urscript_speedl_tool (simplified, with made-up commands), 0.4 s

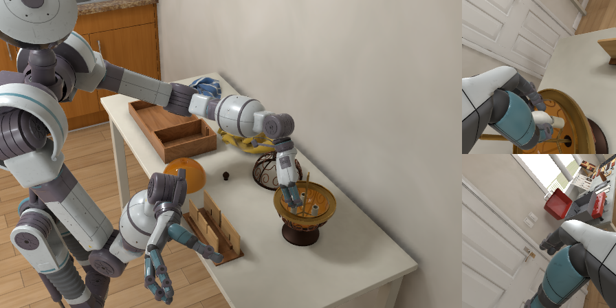R -63 901 782, 69 25 -68, -70 0 -71, 119, tips 21 -14 152, 30 130 154, 6 130 155. L 245 1197 1381, 38 93 -1, 1 1 100, 24, tips 30 -37 152, 34 -83 155, 8 -79 154. Base. Camera 1379, 1 59 80, 100 -2 0

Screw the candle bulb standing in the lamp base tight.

right: speedl(in_tool([0.000, 0.000, 0.000, 0.00, 0.00, 0.00]), a=5)
right: rq_move(0)
right: set_thumb([0.000, 0.000, 0.000])
right: set_index([0.000, 0.000, 0.000])
right: set_middle([0.000, 0.000, 0.000])
left: speedl(in_tool([0.000, 0.000, 0.000, 0.00, 0.00, 0.00]), a=5)
left: rq_move(195)
left: set_thumb([-0.001, 0.008, 0.001])
left: set_index([0.000, -0.005, 0.000])
left: set_middle([0.000, -0.009, 0.001])
set_base([0.000, 0.000, 0.000])
